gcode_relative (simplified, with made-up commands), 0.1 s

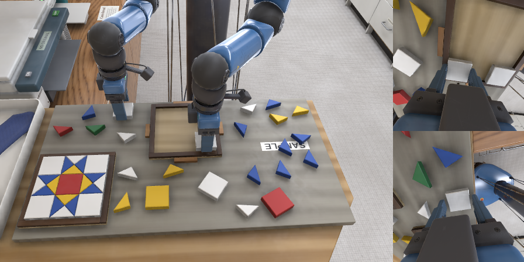R 361 -254 45, 0 0 -100, -100 -7 0, 64. L 474 -18 50, 0 0 -100, -100 -6 0, 53. Base. Camera 957 -54 669, -63 2 -77, 0 100 2

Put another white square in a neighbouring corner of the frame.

T1 G91 G1 X-0.6 Y0.0 Z-1.7
T2 G91 G1 X1.0 Y0.7 Z-1.2 A0.0 B0.0 C0.0 S49.0
